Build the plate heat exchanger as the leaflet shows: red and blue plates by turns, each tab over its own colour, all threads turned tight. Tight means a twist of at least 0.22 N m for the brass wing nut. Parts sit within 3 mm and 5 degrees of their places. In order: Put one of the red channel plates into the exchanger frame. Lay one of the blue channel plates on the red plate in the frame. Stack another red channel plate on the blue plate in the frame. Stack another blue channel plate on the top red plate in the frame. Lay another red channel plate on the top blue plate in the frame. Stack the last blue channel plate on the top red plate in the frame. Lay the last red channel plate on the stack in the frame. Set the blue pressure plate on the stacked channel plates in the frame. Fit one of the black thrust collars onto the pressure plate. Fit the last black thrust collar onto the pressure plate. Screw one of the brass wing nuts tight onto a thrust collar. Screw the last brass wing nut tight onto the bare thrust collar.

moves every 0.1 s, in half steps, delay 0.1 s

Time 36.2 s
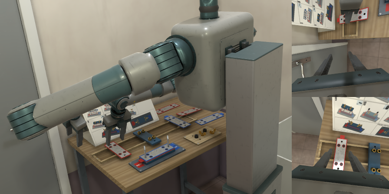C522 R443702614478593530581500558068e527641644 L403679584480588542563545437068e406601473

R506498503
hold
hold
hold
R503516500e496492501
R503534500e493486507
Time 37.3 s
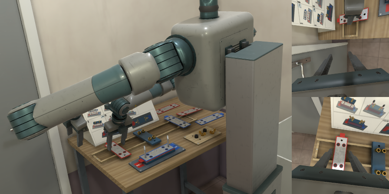C522 R443710615478593530581500558068e525638646 L403679584480588542563545437068e406601474

R503506500
hold
hold
R503498500500500500474
hold
hold
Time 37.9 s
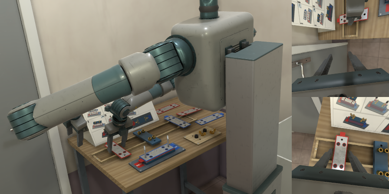C522 R444712615478593530581500558068e525638645 L403679584480588542563545436068e406601474

hold
R503494500
R509474497
R513452496500498500500
R519444493500488500500
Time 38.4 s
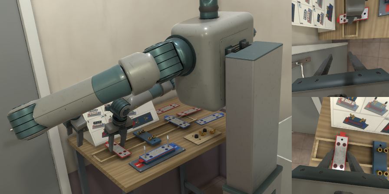C522 R444711614478593530581500558055e525638646 L403679584480588542563545437068e406601474

R523448489500474500500
R527454485500462500500
R530456485500456500500
R532454484500452500500
R536454483500450500500
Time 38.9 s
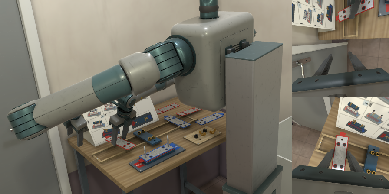C522 R448701612473593526570500572055e528633653 L403679584480588542563545437068e406601474

R539454480500450500500
R542456480500450500500
R544458480499450499500
R547462477499450499500e526460545
R550468477500450500500e526460542
